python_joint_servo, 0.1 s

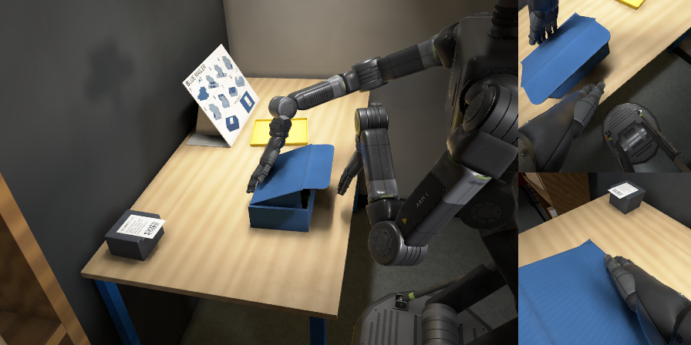R joints 59 22 -71 69 80 -64 20, 496 -36 879, -50 21 -84, 80 48 -36, 31, tips 55 104 75, 27 143 97, 5 157 97, -18 144 98, -40 123 85. L joints 25 10 -55 124 31 -115 69, 226 -30 922, -55 -12 -83, -84 14 53, 29, tips 55 -104 75, 27 -143 97, 4 -153 102, -17 -145 97, -40 -123 85. Torso joints 382. Base. Camera 186 975 1649, 29 -77 -57, -95 -30 -9
right.servo_j([1.036, 0.391, -1.242, 1.197, 1.392, -1.110, 0.345])
right.gripper.move(0.031)
right.move_thumb(0.055, 0.104, 0.075)
right.move_index(0.027, 0.143, 0.097)
right.move_middle(0.005, 0.157, 0.097)
right.move_ring(-0.018, 0.144, 0.098)
right.move_little(-0.040, 0.123, 0.085)
left.servo_j([0.428, 0.168, -0.968, 2.162, 0.549, -2.008, 1.204])
left.gripper.move(0.029)
left.move_thumb(0.055, -0.104, 0.075)
left.move_index(0.027, -0.143, 0.097)
left.move_middle(0.004, -0.153, 0.102)
left.move_ring(-0.017, -0.145, 0.097)
left.move_little(-0.040, -0.123, 0.085)
torso.move(0.382)
base.move(0.000, 0.000, 0.000)

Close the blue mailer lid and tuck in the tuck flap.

right.servo_j([1.036, 0.391, -1.242, 1.196, 1.392, -1.110, 0.344])
right.gripper.move(0.030)
right.move_middle(0.004, 0.154, 0.101)
right.move_little(-0.040, 0.122, 0.085)
left.servo_j([0.567, 0.178, -0.944, 2.050, 0.847, -2.015, 1.305])
left.move_middle(0.004, -0.153, 0.103)
left.move_little(-0.039, -0.123, 0.085)
